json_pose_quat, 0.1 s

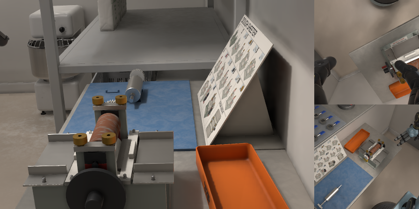R 461 -474 344, 0 0 -100, 45 89 0, 124, tips 0 -76 176, 30 124 158, 0 71 178, -30 124 158. Camera 892 -1083 503, -12 93 -35, 99 12 -4
{"arm": {"position": [0.461, -0.474, 0.344], "rotation": [0.001, -0.233, -0.972, -0.002], "gripper": 0.124, "thumb": [0.000, -0.076, 0.176], "index": [0.030, 0.124, 0.158], "middle": [0.000, 0.071, 0.178], "ring": [-0.030, 0.124, 0.158]}}

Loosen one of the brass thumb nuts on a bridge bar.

{"arm": {"position": [0.496, -0.461, 0.331], "rotation": [-0.001, -0.383, -0.924, -0.006], "gripper": 0.109, "thumb": [0.000, -0.070, 0.176], "index": [0.030, 0.125, 0.157], "middle": [0.000, 0.060, 0.178], "ring": [-0.030, 0.125, 0.157]}}
